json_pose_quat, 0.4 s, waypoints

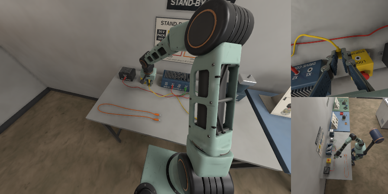R 548 267 90, 32 1 -95, 0 100 1, 13. Base. Camera -8 154 643, 59 16 -79, 25 -97 0
{"arm": {"position": [0.548, 0.267, 0.090], "rotation": [0.163, 0.000, 0.987, 0.004], "gripper": 0.013}, "base": [0.000, 0.000, 0.000]}

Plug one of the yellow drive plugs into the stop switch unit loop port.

{"arm": {"position": [0.567, 0.314, 0.070], "gripper": 0.000}}
